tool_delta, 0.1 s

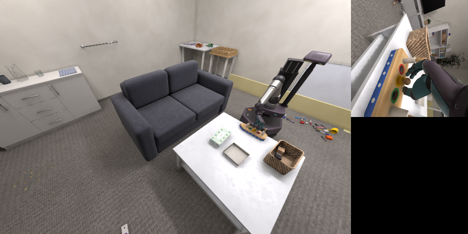R 823 949 843, -48 83 -28, 44 -5 -90, 30, tips 15 24 125, 24 70 126, 6 70 125, -10 41 62, -22 39 57. Base. Camera 1475, -2 67 74, 100 3 0

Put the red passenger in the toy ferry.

R498500483500500500510t500495500i500505500m500506500r500498502l500500502
